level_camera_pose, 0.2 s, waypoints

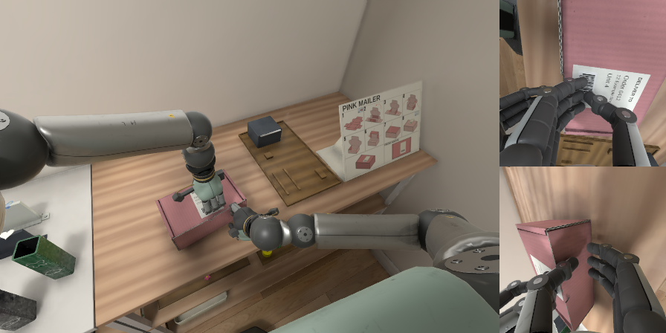R -45 651 359, -36 74 57, 40 67 -63, 13, tips 0 -16 145, 23 15 147, 0 15 146, -23 15 147. L -119 609 383, 1 100 0, -53 1 85, 0, tips 0 10 142, 23 -2 146, 0 -5 146, -23 -2 146. Base. Head -20 48. Camera 1572, 0 75 67, 100 0 0
R489663340464574557540567437013t500500500i500500500m500500500r500500500 L470652346501600500447501585000t500500500i500500500m500500500r500500500 B500500500 E500500

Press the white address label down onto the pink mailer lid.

R491662339464574557540567437020t500493501i500501500r500501500 L470649346501600500447501585000t500490495i500505498m500503499r500504498
